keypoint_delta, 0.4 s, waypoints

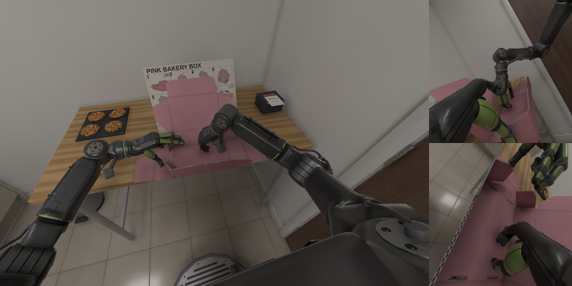R -7 534 454, 28 93 23, -96 25 15, 35, tips 15 22 124, 24 72 125, 6 71 125, -10 41 66, -22 39 60. L -160 464 371, 65 74 16, -66 65 -38, 96, tips 15 17 120, 24 -106 124, 6 -107 125, -10 -40 66, -22 -39 60. Base. Head -17 48. Camera 1421, 0 74 67, 100 0 0

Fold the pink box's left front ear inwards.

R500505500506499499498502500t500500500i502507501m500500500l500500500 L548506517505498501511491473t500498501i500500500m500500500r500500500l500500500 B500500500
